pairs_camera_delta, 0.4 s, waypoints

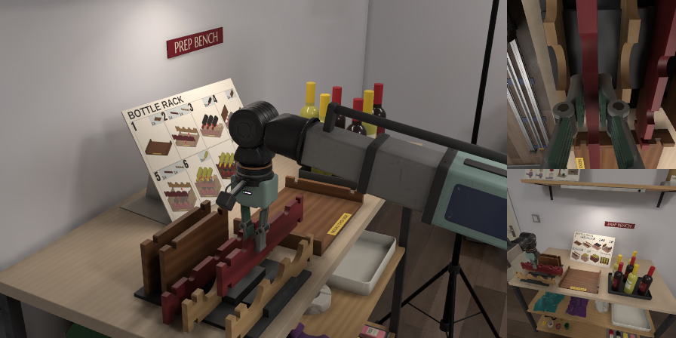R 2 135 1045, 0 93 37, -87 -18 45, 11. Camera 642, 0 -93 -38

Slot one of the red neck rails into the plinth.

position x=+87 y=-70 z=+115 rotation rx=+0.3 ry=-0.4 rz=-0.3 grip=-11
